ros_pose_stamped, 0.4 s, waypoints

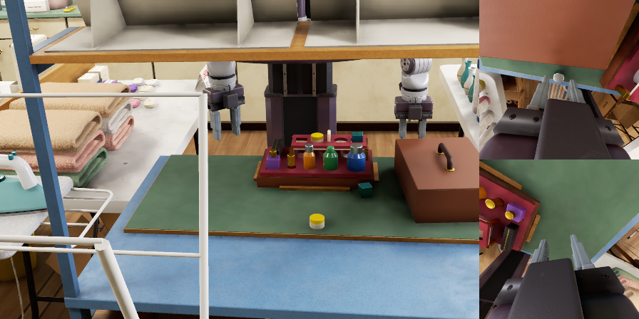R 466 -144 157, 0 1 -100, 64 -77 0, 45. L 303 337 70, 0 0 -100, 3 -100 0, 38. Base. Camera 1955 171 750, -90 -17 -40, -16 98 -6
right_pose: {position: {x: 0.4657, y: -0.1443, z: 0.1569}, orientation: {x: -0.940, y: -0.340, z: -0.002, w: 0.003}}
right_gripper: {position: 0.0452}
left_pose: {position: {x: 0.3032, y: 0.3374, z: 0.0703}, orientation: {x: 1.000, y: 0.015, z: -0.001, w: 0.000}}
left_gripper: {position: 0.0379}
base: {forward: 0.0000, left: 0.0000, turn_left: 0.000}

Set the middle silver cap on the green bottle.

right_pose: {position: {x: 0.4665, y: -0.1577, z: 0.1579}, orientation: {x: -0.942, y: -0.335, z: 0.000, w: 0.001}}
left_pose: {position: {x: 0.2987, y: 0.3380, z: 0.0590}, orientation: {x: 1.000, y: 0.015, z: 0.000, w: -0.001}}
base: {forward: -0.0002, left: 0.0000, turn_left: 0.000}
